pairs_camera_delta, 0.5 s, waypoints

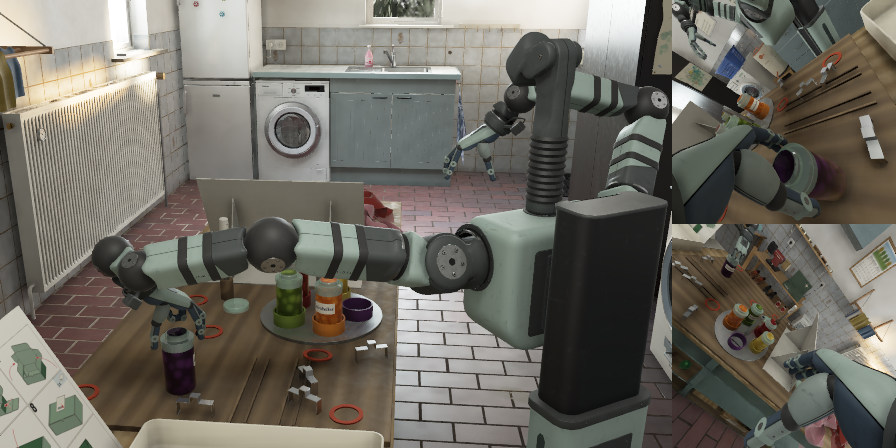R 298 -107 1567, 1 95 31, -97 -7 22, 81, tips 13 -10 103, 18 89 104, 3 90 105, -11 90 102. L -291 209 1292, -1 95 31, -85 16 -51, 74, tips 13 4 104, 20 -82 106, 5 -83 105, -8 -34 55. Base. Camera 720, 0 -95 -31

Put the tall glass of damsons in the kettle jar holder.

R: thumb thumb_x=+0 thumb_y=+0 thumb_z=+0 index index_x=+0 index_y=+0 index_z=+0 | L: position x=+0 y=+5 z=+1 rotation rx=+0.0 ry=-0.1 rz=+0.0 grip=-4 thumb thumb_x=+0 thumb_y=-4 thumb_z=+0 index index_x=+0 index_y=+2 index_z=-1 middle middle_x=+0 middle_y=+4 middle_z=+0 ring ring_x=+0 ring_y=+0 ring_z=+0 | base forward=+0 left=+0 turn_left=+0.0
